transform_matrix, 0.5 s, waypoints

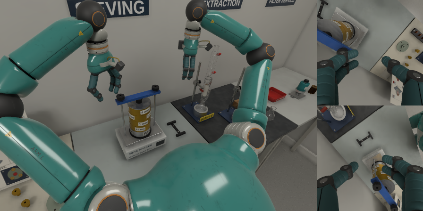R 410 -206 391, 1 1 -100, -88 48 0, 45, tips 0 -32 146, 12 31 147, -12 31 147. L 395 135 397, 0 -1 -100, -52 85 -1, 45, tips 0 31 145, 12 -30 147, -12 -31 147. Base. Camera -99 218 729, 67 -39 -63, -48 -88 4
right matrix: -0.480 -0.877 0.009 0.410 -0.877 0.480 0.013 -0.206 -0.016 -0.002 -1.000 0.391; gripper: 0.045; thumb: 0.000 -0.032 0.146; index: 0.012 0.031 0.147; middle: -0.012 0.031 0.147
left matrix: -0.855 -0.519 -0.001 0.395 -0.519 0.855 -0.007 0.135 0.004 -0.006 -1.000 0.397; gripper: 0.045; thumb: 0.000 0.031 0.145; index: 0.012 -0.030 0.147; middle: -0.012 -0.031 0.147
base: 0.000 0.000 0.000

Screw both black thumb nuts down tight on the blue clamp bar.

right matrix: -0.479 -0.878 0.007 0.405 -0.878 0.479 0.009 -0.217 -0.012 -0.001 -1.000 0.393; thumb: 0.000 -0.032 0.145; index: 0.012 0.032 0.147
left matrix: -0.855 -0.519 -0.003 0.395 -0.519 0.855 -0.005 0.135 0.005 -0.003 -1.000 0.398; gripper: 0.044; index: 0.012 -0.031 0.147
